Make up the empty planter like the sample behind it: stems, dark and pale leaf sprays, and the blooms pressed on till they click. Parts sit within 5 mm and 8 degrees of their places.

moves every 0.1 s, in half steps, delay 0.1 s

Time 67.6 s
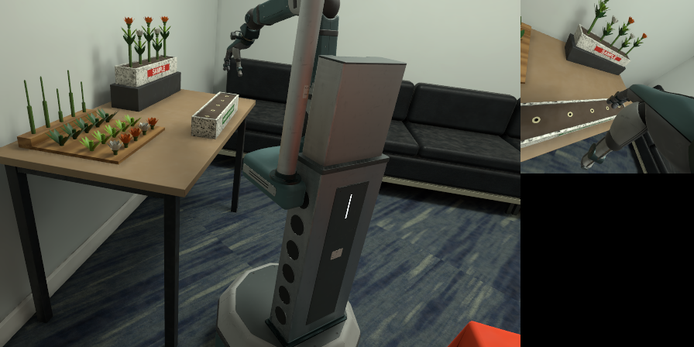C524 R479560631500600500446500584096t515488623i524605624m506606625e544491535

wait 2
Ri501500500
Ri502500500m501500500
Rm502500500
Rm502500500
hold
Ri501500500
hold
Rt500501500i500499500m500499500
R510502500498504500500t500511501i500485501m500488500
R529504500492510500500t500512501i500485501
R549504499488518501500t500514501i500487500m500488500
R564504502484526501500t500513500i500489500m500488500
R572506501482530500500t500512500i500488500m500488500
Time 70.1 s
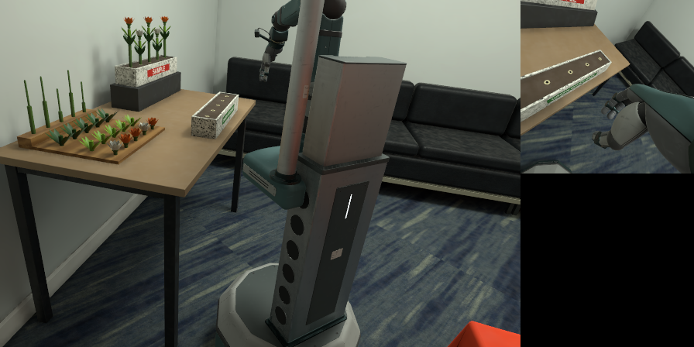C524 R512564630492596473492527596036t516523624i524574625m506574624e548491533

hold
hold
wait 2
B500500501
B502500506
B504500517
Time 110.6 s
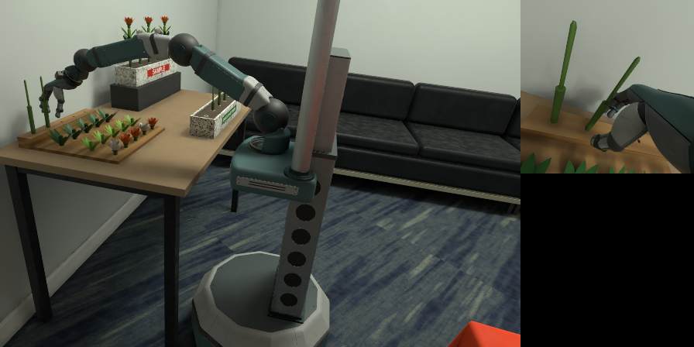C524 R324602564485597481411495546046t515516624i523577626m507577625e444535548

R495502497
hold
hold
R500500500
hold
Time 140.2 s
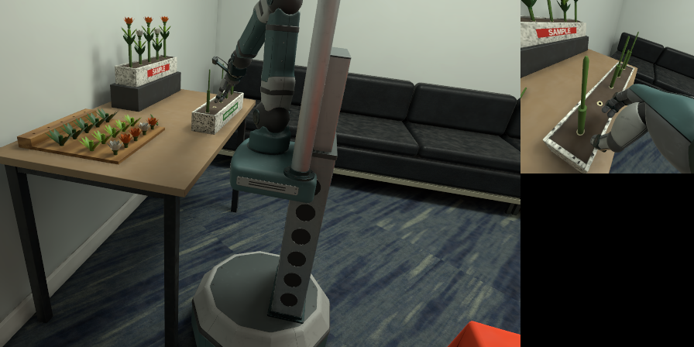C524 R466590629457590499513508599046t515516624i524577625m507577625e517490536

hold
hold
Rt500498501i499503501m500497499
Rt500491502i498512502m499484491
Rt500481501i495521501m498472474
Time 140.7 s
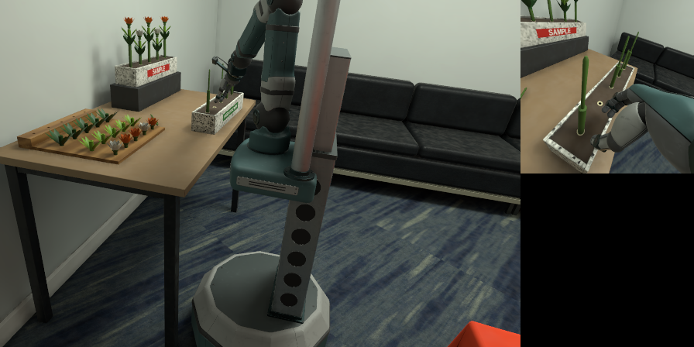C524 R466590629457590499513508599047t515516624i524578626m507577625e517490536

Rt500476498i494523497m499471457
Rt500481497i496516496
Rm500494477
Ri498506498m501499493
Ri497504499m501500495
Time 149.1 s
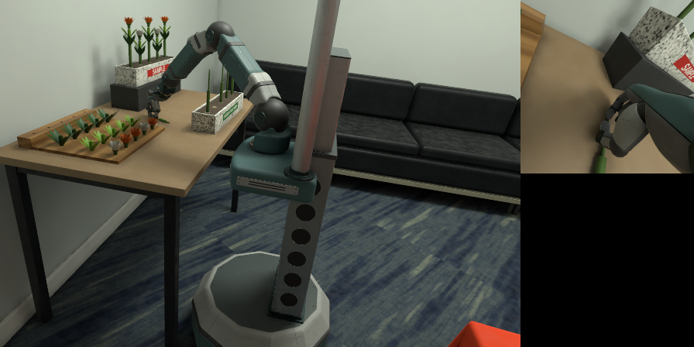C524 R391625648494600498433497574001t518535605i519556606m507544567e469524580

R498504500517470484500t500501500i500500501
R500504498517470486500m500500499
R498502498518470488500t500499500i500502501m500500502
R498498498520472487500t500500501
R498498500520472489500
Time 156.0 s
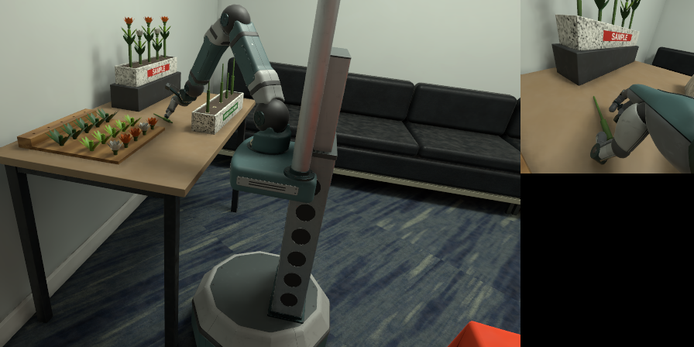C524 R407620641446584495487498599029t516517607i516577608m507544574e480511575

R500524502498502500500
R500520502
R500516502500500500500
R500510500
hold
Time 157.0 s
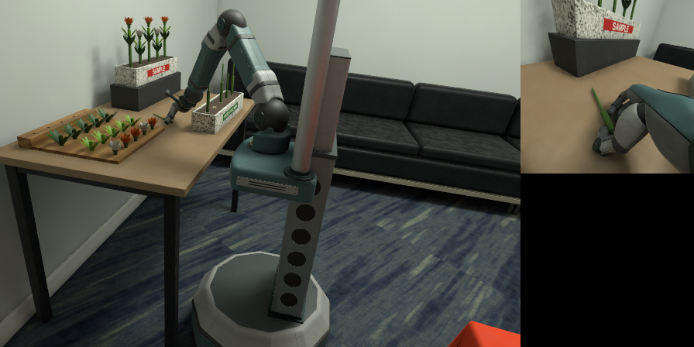C524 R407626641446584494488499599012t517528606i517566608m507544574e478514577

Ri501496500
Rt500503500
Rt499496499i500496499
Rt500499500i500499500
Ri500499499
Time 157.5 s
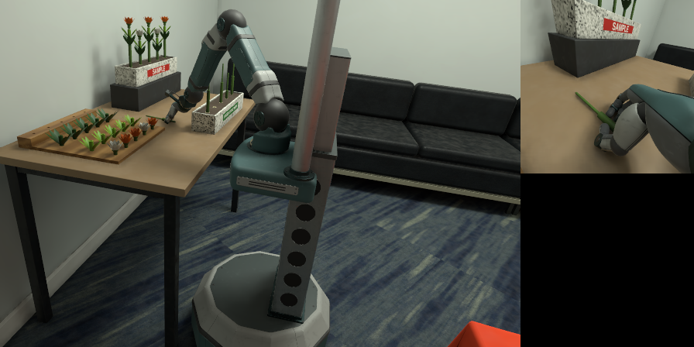C524 R407626641446584494488499599008t517529606i518561608m507544574e478514577

Rt501503499i501498499m500500498
Rt500500499i500499500m499500500
Rt500502499i500498499m500500499
Rm500500497
Rt500502500
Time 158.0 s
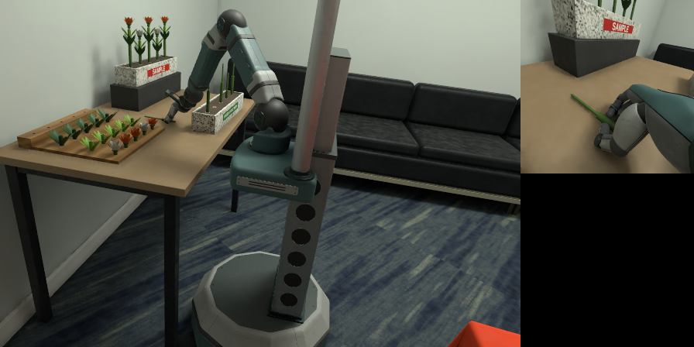C524 R407626641446584494488499599005t518531606i518560607m506544572e478514577

Ri500497500m500500497
Ri500498500m500500497
hold
R500500500501498496500i500499500m500500499
R500500500502492489500m500500501
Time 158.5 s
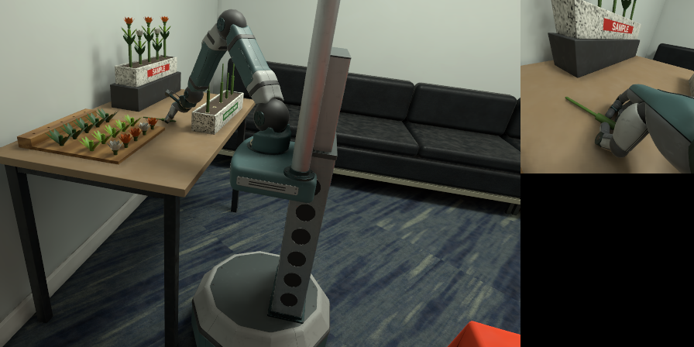C524 R407626641447584494487499599004t518532606i518558607m507544568e478514577

R498500502502486483500m500500502
R498500502505482478500m500500503
R499500504507478476500
R497500507507476476500t500499500
R497502507507476476500m500500501
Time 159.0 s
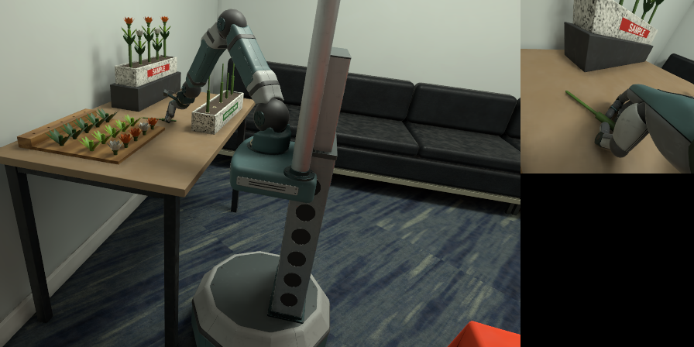C524 R408626642463592491472498596004t518532606i518558607m507544571e478514577

R497500507509474477500m500500501
R495500507512474479500
R496500509512474479500m500500501
R498500509510474479500
R497500507512474481500
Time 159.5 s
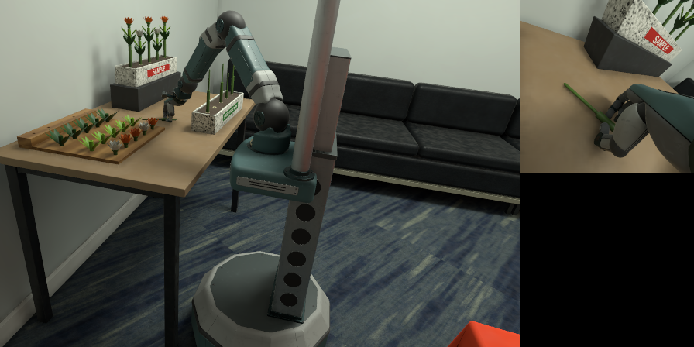C524 R408626644486599494448498585005t518531606i518558607m507543572e477515578

R497500507513472483500
R495500507513472483500t500500501
R497500507515472482500
R497498505515472484500
R497498505515472486500
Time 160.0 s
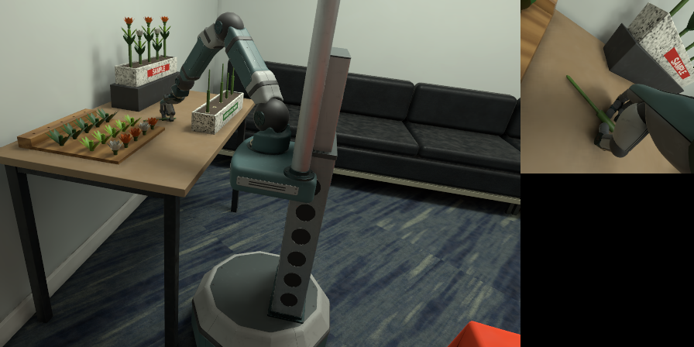C524 R408626646501600505428497569005t518531607i518558607m507543572e476516578

R497500505515472486500
R498500502518472488500
R498500500518474488500
R500500500518474488500
R500500500520474489500
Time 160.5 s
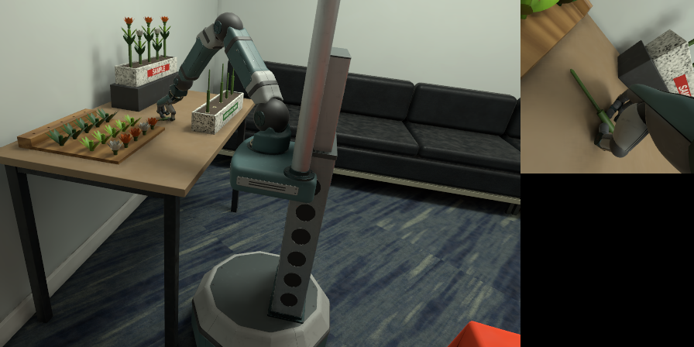C524 R407626648510597522413498548005t518531607i518558607m507543572e475517578

R500500498523474491500
R498500498523474491500
R498500498523476491500
R500500500523476493500
R500500500521480493500
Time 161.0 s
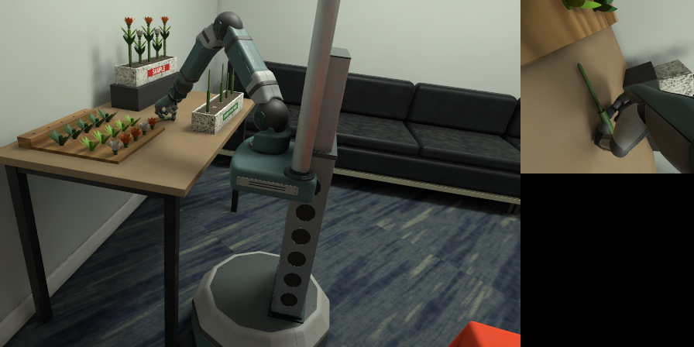C524 R407625648509589544404497527005t518531606i518558607m507543572e475516576

R500502500517484494500
R500502500514488497500
R502502500508494498500
R500502500504498499500
hold
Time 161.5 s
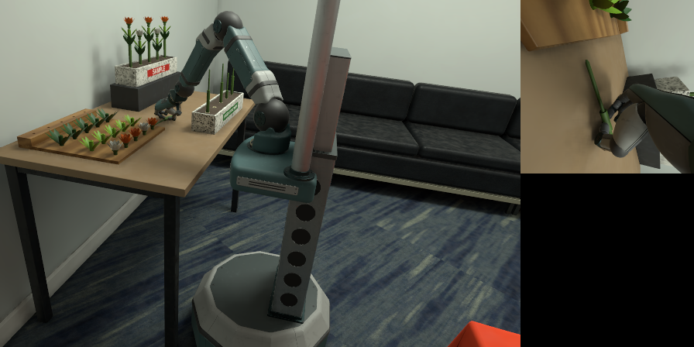C524 R407625649507584554402498517004t518531606i518558607m507543572e475516576

hold
R500500500500500500500t500501499
Rt500504499i500497499m500500499
Rm500500497
Rt500502499i500498499
Rt500502499i500498499m500500497
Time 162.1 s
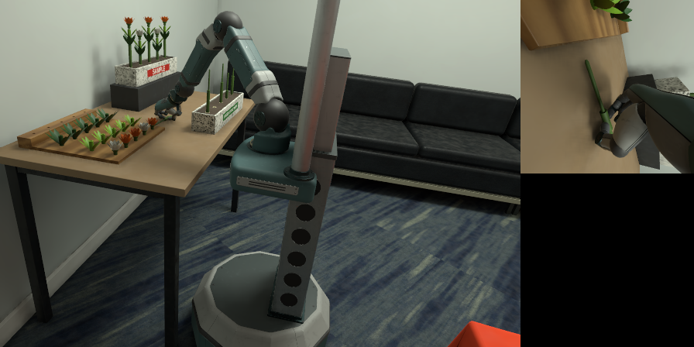C524 R407625649507584554402498517003t518533606i518558607m507543570e475516576

Rm500500498
Rm500501498
R500494500
R500488500
R500482500
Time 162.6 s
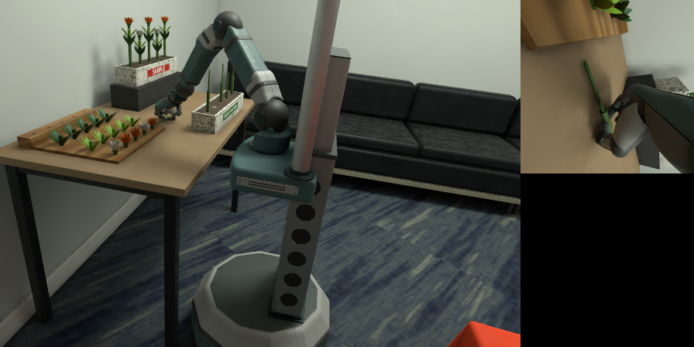C524 R407625649507584554402497517003t518533606i518558607m507544567e475515576

R500478500
R500470500
R500466500
R500466500
R500468500
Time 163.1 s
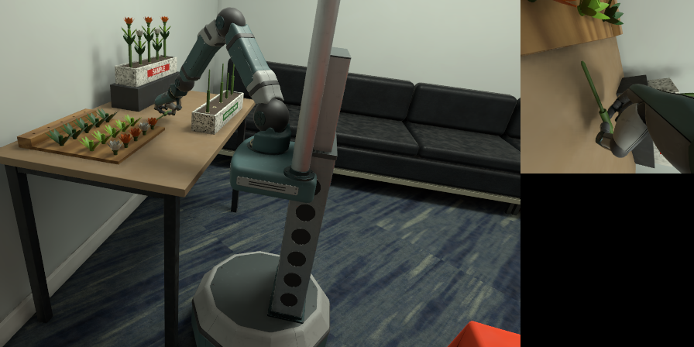C524 R407619649507584554402497517003t518534606i518558607m507544567e478512574

R500480500
hold
hold
hold
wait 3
R505476503498502502500
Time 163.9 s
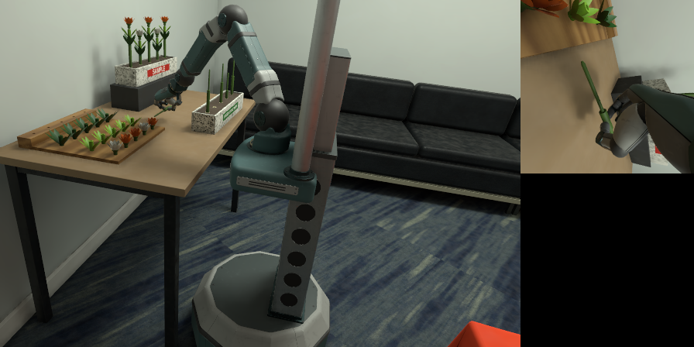C524 R407614649507584554402497517003t518534606i518558607m507544567e479510572

R508452508497506505500
R516440515494516511500
R521442520490524519500
R523446520488528521500
R523450520487528523500
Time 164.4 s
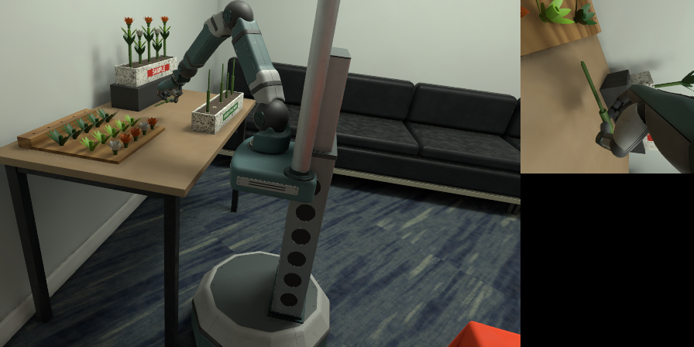C524 R410602652505588548405489530003t518534606i518558607m507544567e485505568

R523456520487528525500
R521458520489528525500
R523462520489526525500
R523464520489526525500
R522466518487526525500
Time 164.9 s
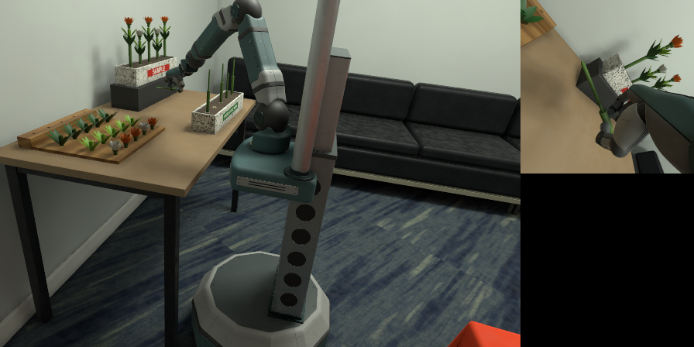C524 R416591656495592538420474554003t518534606i518558607m507544567e491502566

R522466518487526525500
R522468516487526525500
R524470515490524527500
R526470515490524527500
R526472515490524527500
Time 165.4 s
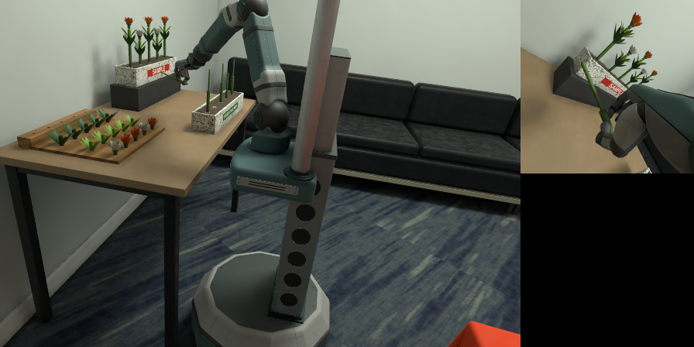C524 R421583660481593530442465574003t518534606i518558607m507544567e496499564

R528474514490524527500
R529476512490524529500
R529476510488524529500
R533478511488524529500
R535482511490524527500
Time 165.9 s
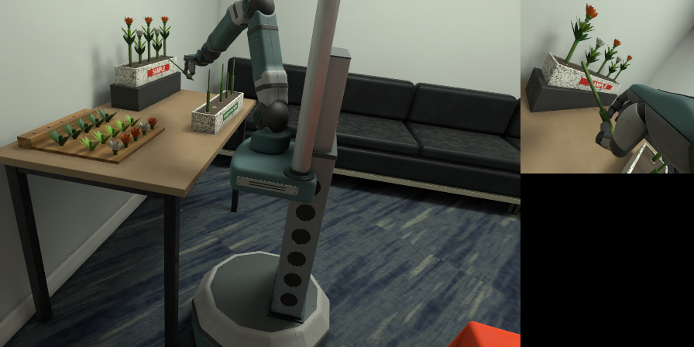C524 R426576663465590526467462586003t518534606i518558607m507544567e499497562

R534484507491522526500
R534488505491520526500
R533492503493520524500
R535494501493518524500
R536498496493518524500
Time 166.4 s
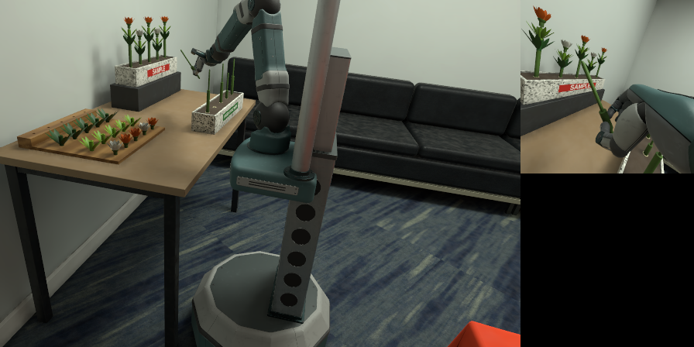C524 R434572664449581527493465593003t518534606i518558607m507544567e503496559

R534502495493516524500
R535506492493516524500
R539514489493518526500
R542520485492520530500
R543526480493520532500
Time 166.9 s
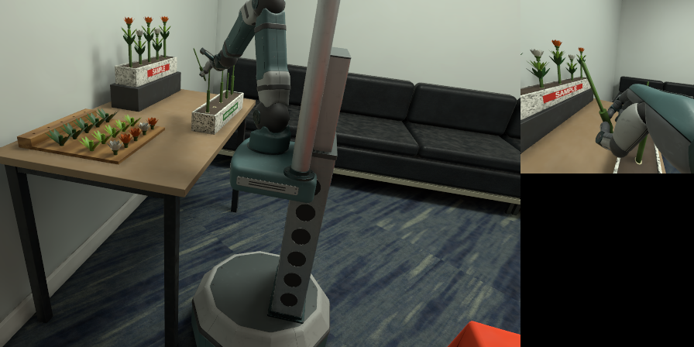C524 R444573662435569532518473595003t518534606i518558607m507544567e507494556

R542530476493518532500
R541540473493518532500
R541548471492518530500
R537556473493514524500
R531558475497510515500
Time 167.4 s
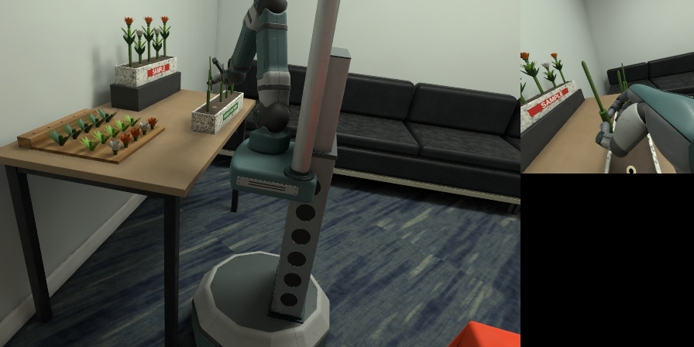C524 R453581656424552539538487592003t518534606i518558607m507544567e508494557

R521550483
R510536492
R505522497
R502514500
R500506500498500500500
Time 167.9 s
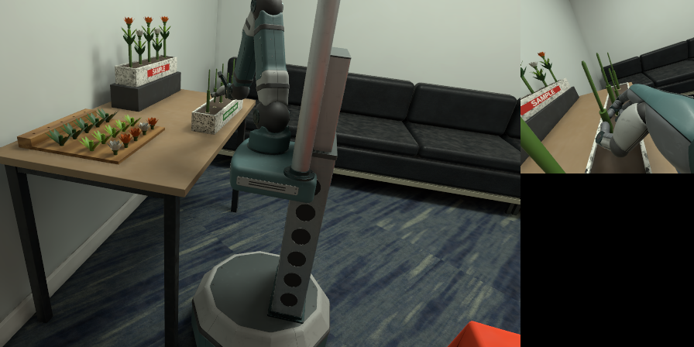C524 R458593653422547542543491590003t518534606i518558607m507544567e505497564

hold
hold
hold
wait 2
R500510500
R502518498500500498500
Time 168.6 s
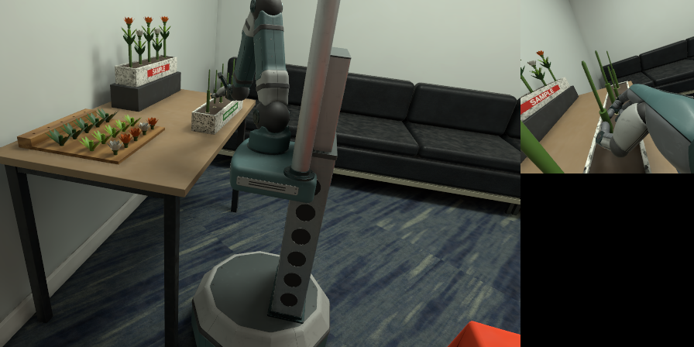C524 R458594653422547541543491590003t518534606i518558607m507544567e505497565

R502516498
hold
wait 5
R498500500
R498502500
R498508500
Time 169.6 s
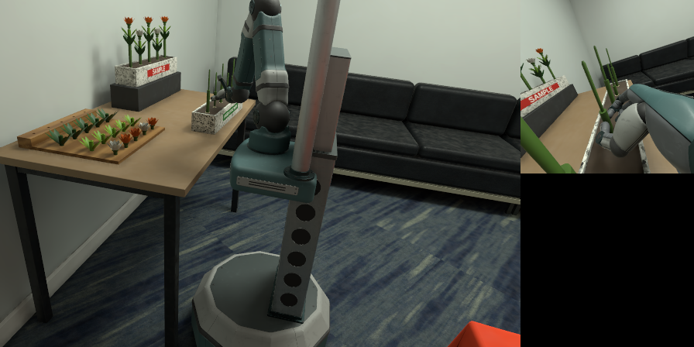C524 R458596652422548541542491590003t518534606i518558607m507544567e504498566

R500512500
R500516500
R500514500
R500508500
R500504500
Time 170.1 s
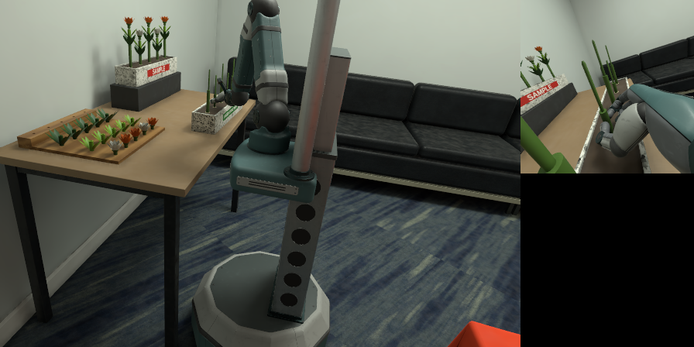C524 R458599653422548541542491590003t518534606i518558607m507544567e503500569

hold
hold
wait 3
R500514500
R500524500
R500520500
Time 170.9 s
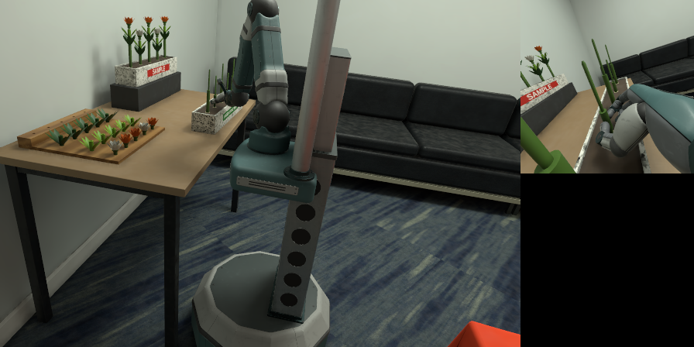C524 R458600652422548541542491590003t518534606i518558607m507544567e502500570

R500508500
hold
hold
Rt500501500i500498500
Rt499500500i500499500
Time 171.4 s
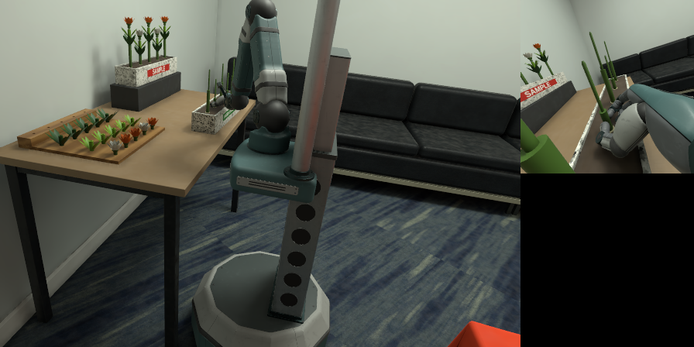C524 R458603653422548541542491590003t518533606i518558608m507544567e501502573

Rt500498500i500502500
Rt500496500i499504499
Rt500490500i499512499m500500502
Rt499488500i498513500m500499504
Rt500492500i499509500m500499505
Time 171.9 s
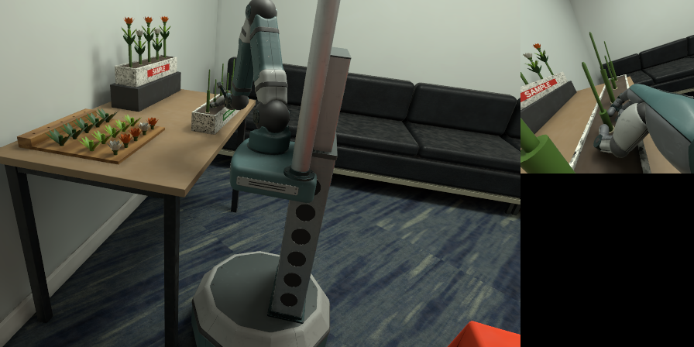C524 R458603653422548541542491590014t517526606i517566607m507544568e501502573

Rt500497500m500500505
hold
hold
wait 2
R500498500
R500484500
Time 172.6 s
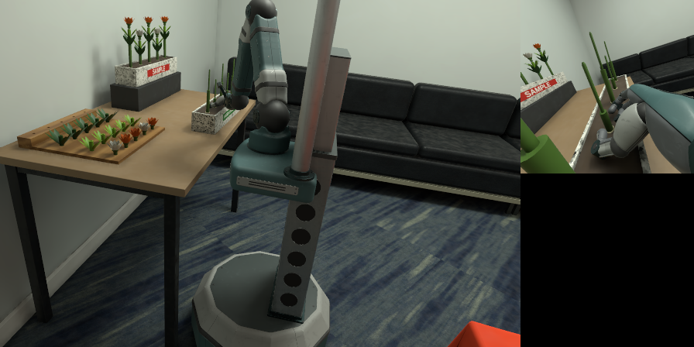C524 R458603653422548541542491590022t517521606i517572607m507544574e502502573

R500468500
R500456498
R500452500
R500458500
R500468500
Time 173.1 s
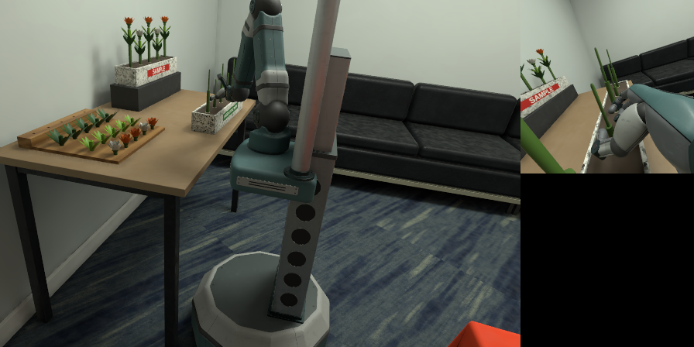C524 R458592653422548541542491590022t517521606i517572607m507544574e505497563

R498482500
hold
hold
hold
R522494487500504500500
R541486474500506500500
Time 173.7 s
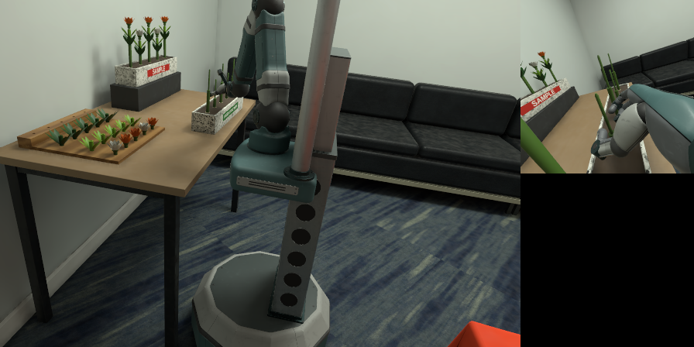C524 R458590652423548541542491590022t517521606i517572607m507544574e507495560

R550474468501506496500
R545466470500504490500
R530460471498498480500
R518458471497492470500
R510466469497486466500
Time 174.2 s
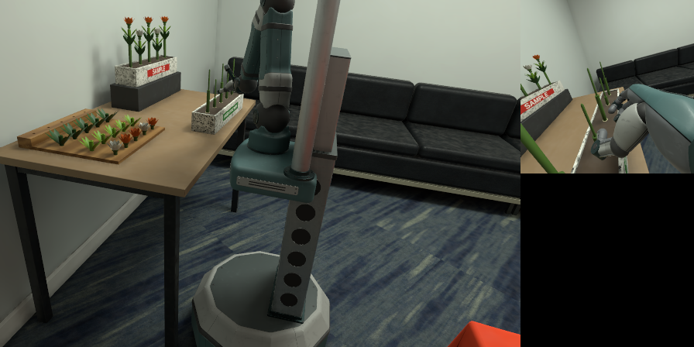C524 R469584645427553543544488589022t517521606i517572607m507544574e513492546

R505476466497484466500
R503486467497482466500
R503494467497482466500
R501500469497480466500
R500502471497480466500
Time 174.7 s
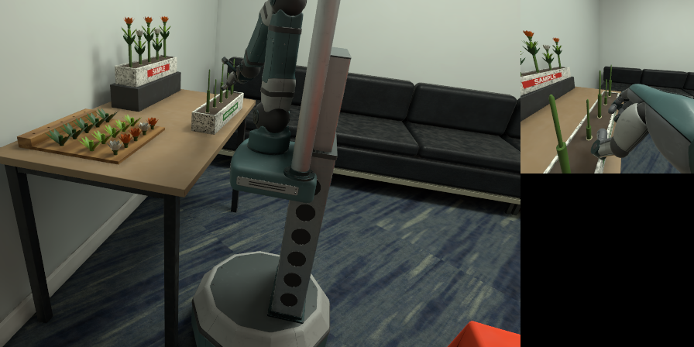C524 R471579636444577532524478595022t517521606i517572607m507544574e520491527

R498504472495478468500
R498504472495478468500
R498504474497478470500
R499506476497476470500
R497508476497476470500
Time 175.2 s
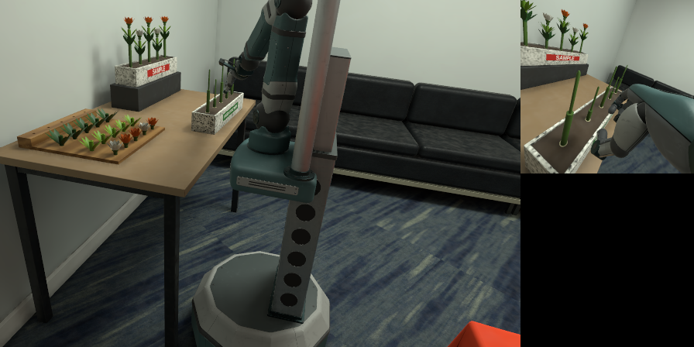C524 R472581628463591520498478597022t517521606i517572607m507544574e523491522

R494508475496474472500
R494510475496474472500
R494510475496474474500
R492510475496472474500
R491510475498472474500
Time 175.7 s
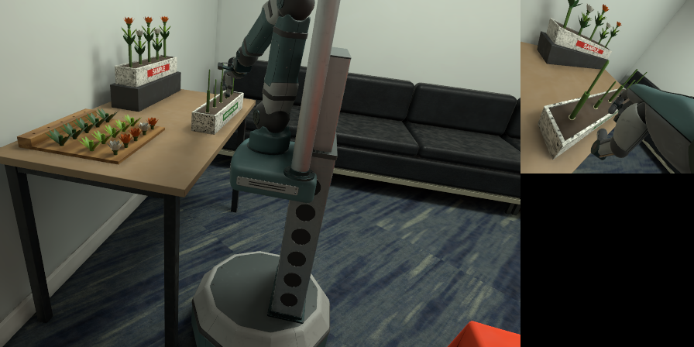C524 R472583621484598512471484594022t517521606i517572607m507544574e524492520

R491510477497472476500
R489510478498474480500
R489510480498476482500
R488508484499478484500
R487508487499480486500
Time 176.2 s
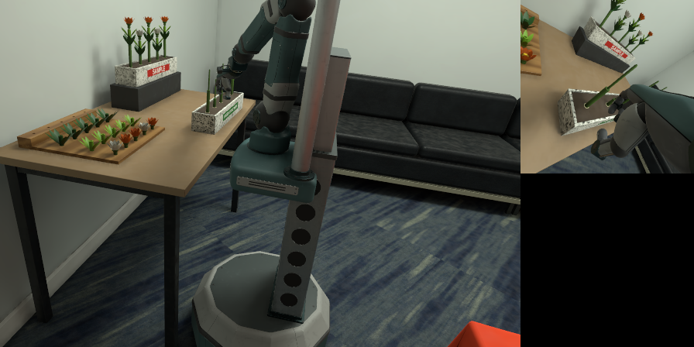C524 R471586616500600509448492585022t517521606i517572607m507544574e525492521

R485508487499480488500
R485508487497480486500
R483508489497480486500
R482508492499478488500
R478508493499478488500
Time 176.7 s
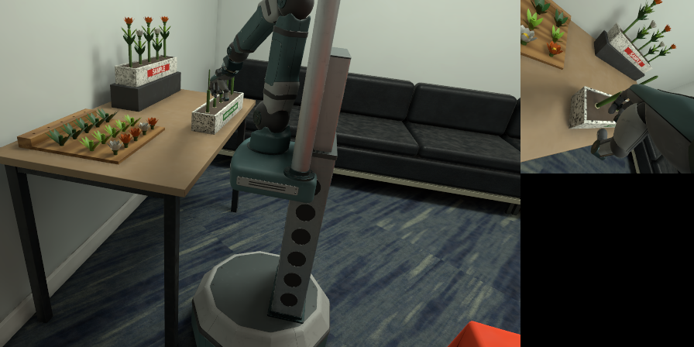C524 R468588613512599509432502573022t517521606i517572607m507544574e524491525

R474510495499476486500
R473512498499476486500
R469514501499474486500
R468518503499474486500
R466524512499476488500
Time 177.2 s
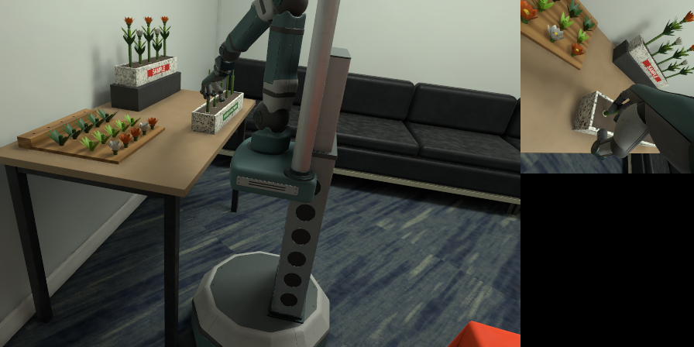C524 R461591612523597512418512556022t517521606i517572607m507544574e519490533

R467526516500482490500
R473526516501488496500
R483522514
R492516510500500500500
R497510505
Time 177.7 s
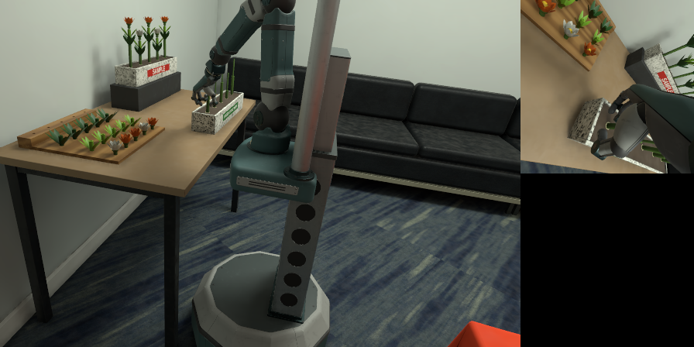C524 R455597616527595516413517546022t517521606i517572607m507544574e513491540

R498506502
hold
R500500500
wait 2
R502508508500502500500
R503518516500504500500
